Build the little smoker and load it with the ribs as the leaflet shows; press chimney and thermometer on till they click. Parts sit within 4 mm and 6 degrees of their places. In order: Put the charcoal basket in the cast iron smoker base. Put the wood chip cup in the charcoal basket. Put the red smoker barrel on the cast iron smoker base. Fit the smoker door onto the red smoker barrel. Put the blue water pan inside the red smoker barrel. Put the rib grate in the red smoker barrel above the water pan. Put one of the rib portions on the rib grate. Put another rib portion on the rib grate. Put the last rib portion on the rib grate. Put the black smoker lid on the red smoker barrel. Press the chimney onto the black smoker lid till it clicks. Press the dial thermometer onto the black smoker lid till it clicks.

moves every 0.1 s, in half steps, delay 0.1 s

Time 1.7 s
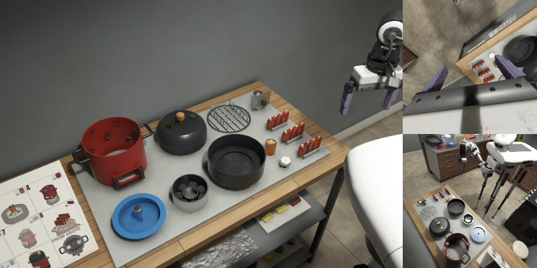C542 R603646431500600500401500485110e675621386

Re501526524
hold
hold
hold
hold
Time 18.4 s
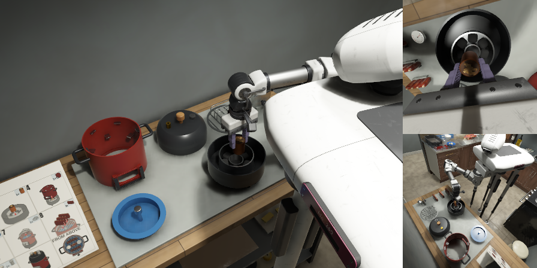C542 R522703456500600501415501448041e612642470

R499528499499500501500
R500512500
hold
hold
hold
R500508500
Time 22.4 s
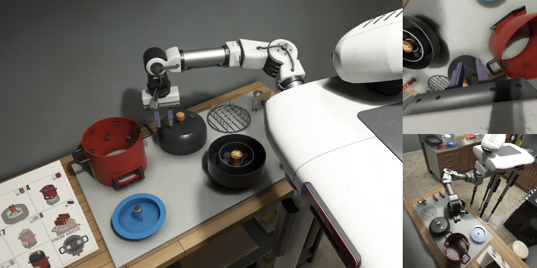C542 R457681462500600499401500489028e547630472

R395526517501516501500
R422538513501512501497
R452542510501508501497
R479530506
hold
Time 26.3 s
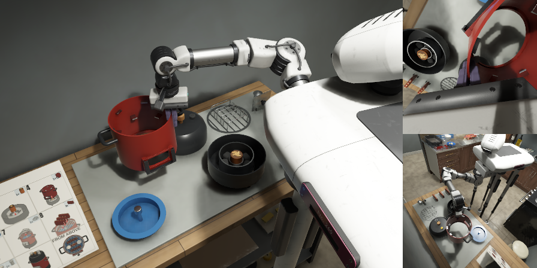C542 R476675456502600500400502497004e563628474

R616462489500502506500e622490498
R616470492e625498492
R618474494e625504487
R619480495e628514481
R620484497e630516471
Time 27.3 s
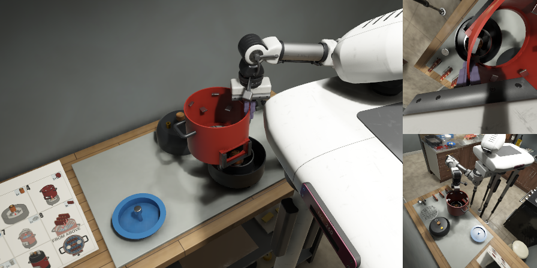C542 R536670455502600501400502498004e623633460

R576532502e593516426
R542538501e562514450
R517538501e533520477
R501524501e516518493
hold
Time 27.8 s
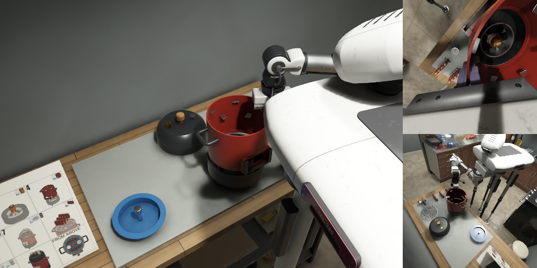C542 R547679456502600501400502498004e635635451

R499494499
hold
R499494499498500507500
hold
R497494500500500508500
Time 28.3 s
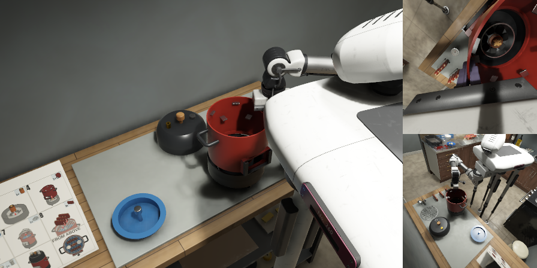C542 R547680456501600500400501498004e635636450

hold
R499494499498500507500
hold
hold
R499504499501500507500
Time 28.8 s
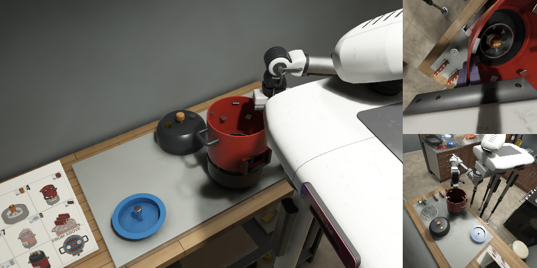C542 R547680456500600500400500498004e636637450

R497512497
R497516497
R499512499
R499506499
hold
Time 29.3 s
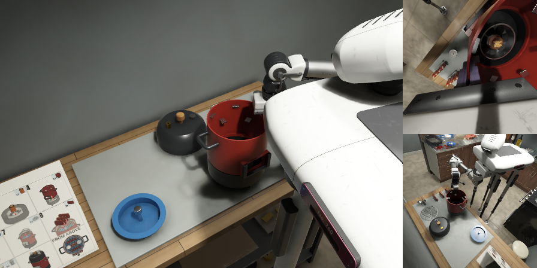C542 R546684456499600501400499498004e637639450

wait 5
R499494499
hold
hold
hold
R499496501
R499498501
R497506500500500500520
hold
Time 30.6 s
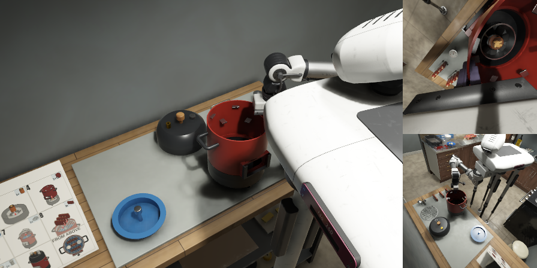C542 R546684456499600501400499498004e636639451

R499502499
hold
hold
hold
hold
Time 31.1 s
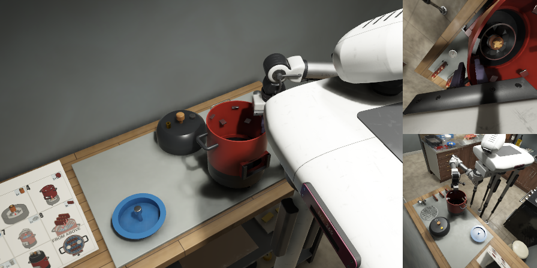C542 R546685456499600501400499498024e636640451

hold
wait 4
R501480501
R501458501
R500442500
R500440500
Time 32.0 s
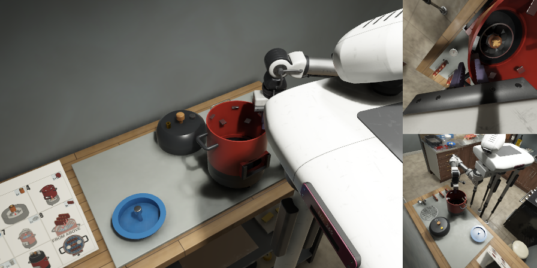C542 R546678456499600501400499498024e636637450

R497440506501500499500
R495442515503498500512e487468498
R487446545506494500500
R478456576510492499540
R470474600514488500536
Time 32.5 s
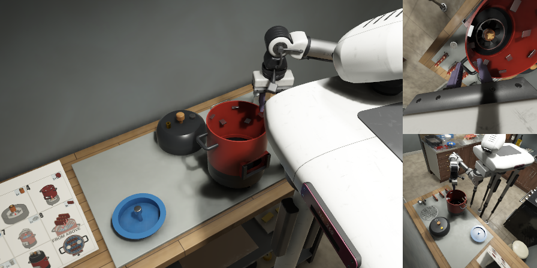C542 R544664464499600505400499495048e631630452

R467492611517486501540
R468512615520484501540
R467528614521484502533e472516529
R467542611521484502500
R468552607520486503500
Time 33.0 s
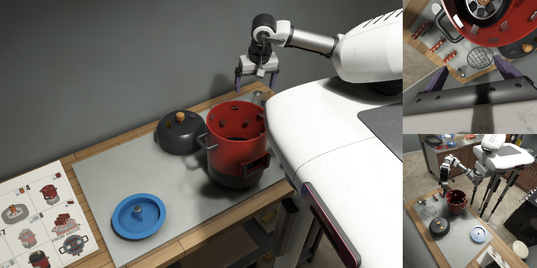C542 R535667492496598519402500482110e623633460

R470556602518486505500
R473556597518488505500
R476544580514490503500
R484530559510494502500
R489514532
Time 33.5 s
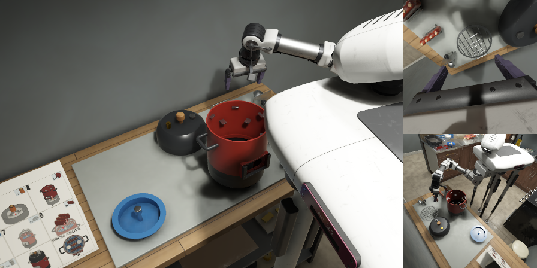C542 R529678513492595530404500473110e618641466

hold
R499500501
hold
hold
B498498500
B492492500
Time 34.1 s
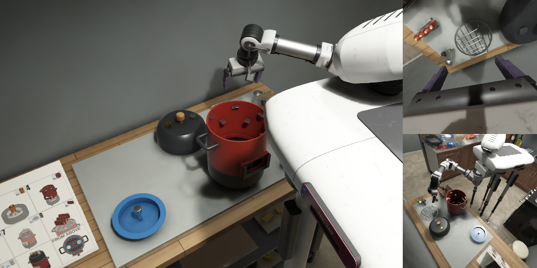C542 R529679515491595531404500473110e618641466

B483484500
B474476500
B467469500
B462463500
B459460500
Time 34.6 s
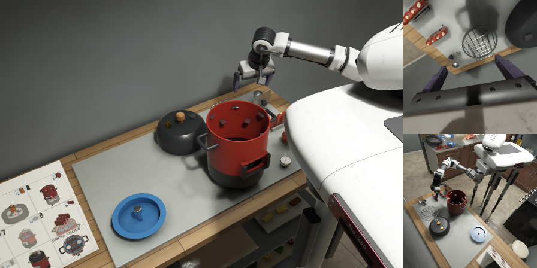C542 R542679507492595531404500473110e634641457

B457459500
B458460500
B462464500
B468469500
B475476500
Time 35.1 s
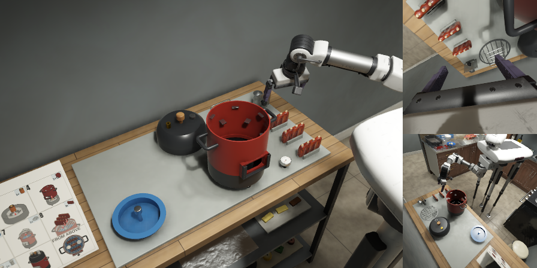C542 R567679492491595531404500473110e658641443

B483483500
B491492500
hold
hold
hold
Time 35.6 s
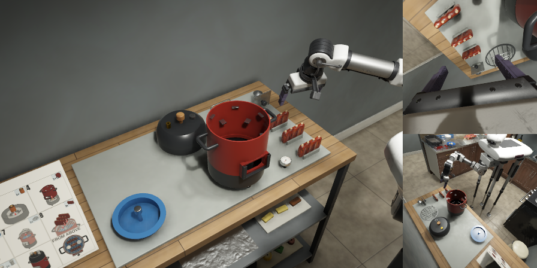C542 R574679488491595531404500473110e663641440

hold
hold
hold
hold
R494506522503498500500
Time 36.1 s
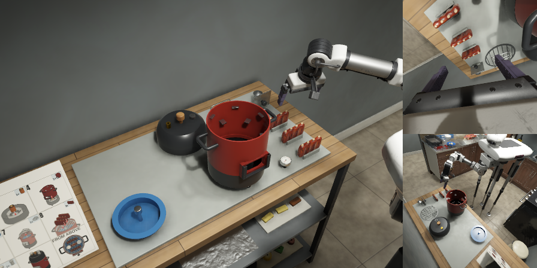C542 R574679488491595531404500473110e663641440

R486512546504496502500
R478522576508492503500
R472528593511490503500
R469532604515488505500
R466534606517486506500
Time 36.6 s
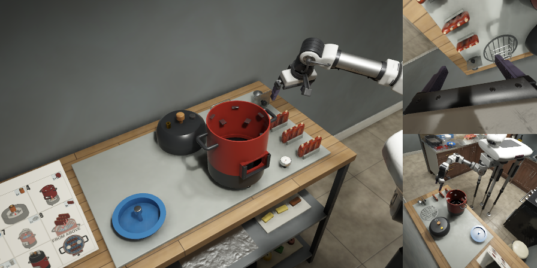C542 R568684507487592537406500466110e656646445

R467538608518484508500
R466540606518484508500
R466544604518484508500
R466548601518486508500
R469554595517486509500
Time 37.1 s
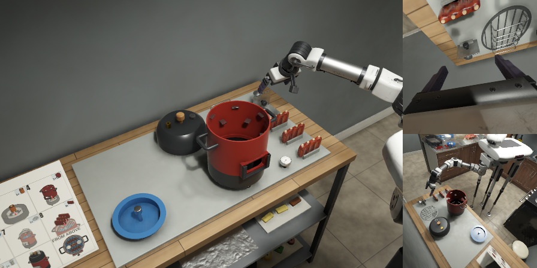C542 R560694531477585546411500455110e648653449

R471558585514488509500
R480556560511492506500
R486548535508494503500e480540505
R494528514
hold
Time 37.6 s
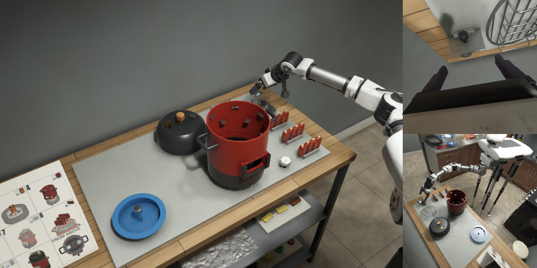C542 R555707546469580552415500448110e638666453

hold
R500500500
hold
R500512503
R501530504499498501500
R503544506
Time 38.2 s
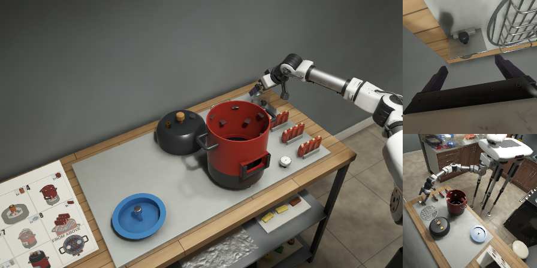C542 R555709547469579552415500448110e638666453

R501548504
R500538500
hold
R500504500499500499500
hold
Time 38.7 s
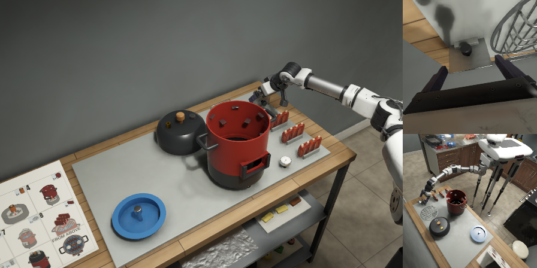C542 R555717547468580551415500447110e638671453

R500500500500500500474
hold
hold
hold
hold
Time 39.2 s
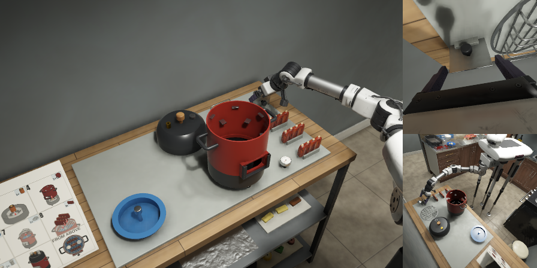C542 R555717547468580551415500447096e638670453

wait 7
R499500501
hold
hold
hold
R500480500
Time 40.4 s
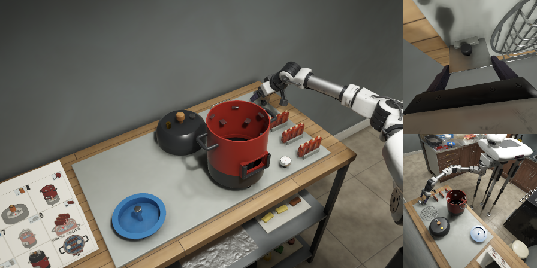C542 R555717548468580551415500447093e637670453

R501460499
R507442490
R515438478
R527434456
R537434435497500500500
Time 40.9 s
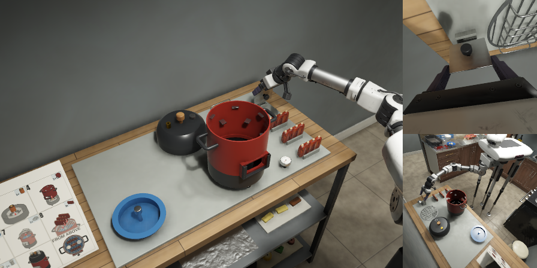C542 R558704543468580551415500447093e643664451

R546440418e582474470
R545444411
R541450406499500499500
R537454402
R533454398497500500500
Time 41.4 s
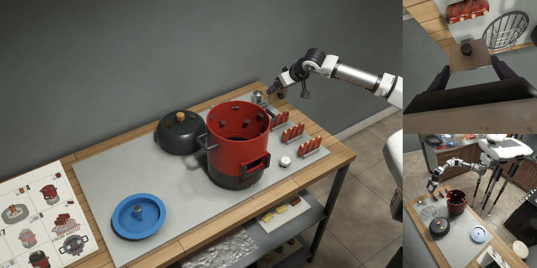C542 R568691523469580551415500448093e659658445

R530454398497500500500
R526456396496500498500e549476462
R519458394
R512460393
R506460393
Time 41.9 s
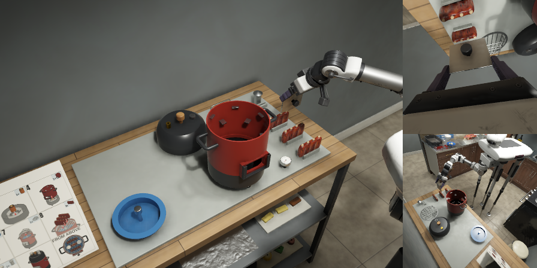C542 R574680497469581549415500448093e674651435

R502460391499500499500
R493462391496500498500
R486464392
R478466392
R469468394499500499500e480460505
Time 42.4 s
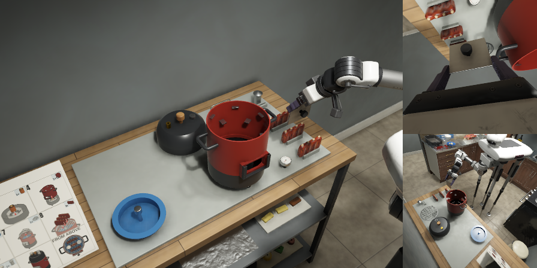C542 R573671470470582548415500448093e679642428

R459470395
R448472401497500500500
R439476403497500500500
R429484410e407464550
R422492417e391476559
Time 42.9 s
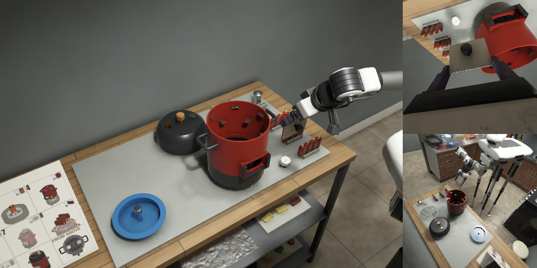C542 R560664442471583548414500448093e665628434

R410502431497500500500e369492565
R407514445e367488551
R412532468e377514547
R424546489e406526537
R449552507e441532525
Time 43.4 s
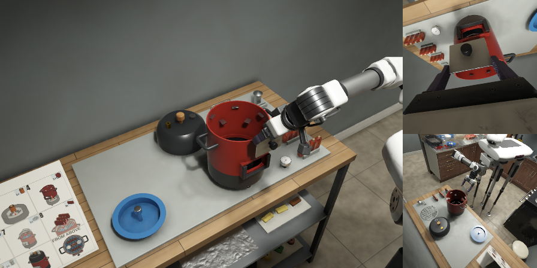C542 R540668431472584547414500448093e639626445

R471546516
R490526512
hold
R500500500
hold
hold
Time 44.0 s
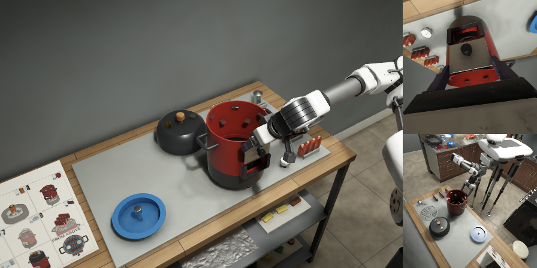C542 R534675433471584547414500448093e631631449

R500504503499498499500
R500510506
R500512506
R501510501
R501510499
R500512500
